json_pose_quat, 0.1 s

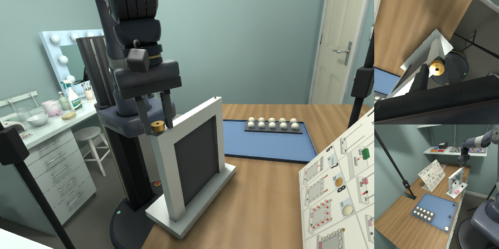R 539 -209 292, 1 0 -100, -38 -92 0, 35. Base. Camera 843 -413 454, -66 62 -43, 72 68 -12
{"arm": {"position": [0.539, -0.209, 0.292], "rotation": [0.000, -0.981, 0.195, -0.004], "gripper": 0.035}, "base": [0.000, 0.000, 0.000]}

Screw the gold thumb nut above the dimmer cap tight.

{"arm": {"position": [0.540, -0.209, 0.292], "rotation": [0.001, -0.999, -0.048, -0.004]}}
